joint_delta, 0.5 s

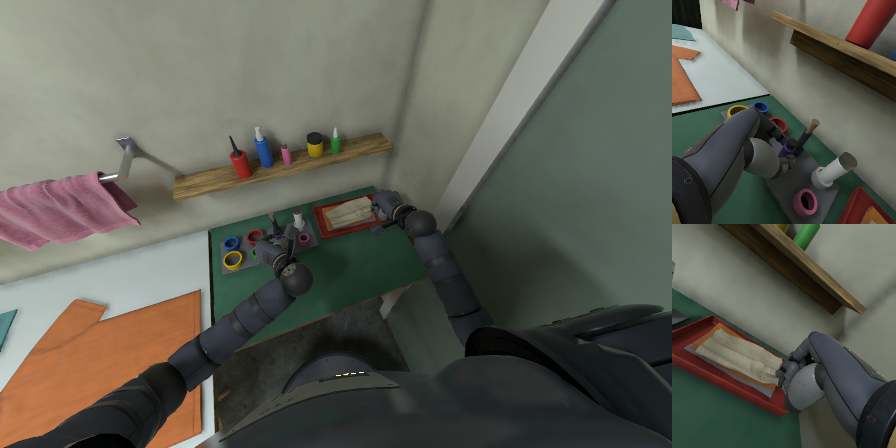R joints 0 18 -2 109 19 -46 5, 559 -250 76, 40 10 -91, 91 6 41, 0, tips 21 44 80, 18 48 124, 6 44 74, -10 40 66, -23 39 59. L joints 20 16 -62 104 -38 -93 148, 524 69 80, 78 -25 -57, -31 -95 0, 6, tips 15 -32 124, 16 -61 125, 7 -45 62, -10 -42 56, -22 -42 51. Torso joints 730. Base. Camera 122 -17 652, 58 -14 -81, -23 -97 0

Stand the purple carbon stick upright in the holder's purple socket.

Rt500500501i500499500m500500501r500500501l500500500 L495499499484495513512494t501492497i502508498m500500500r500500500l500500500 B500500500
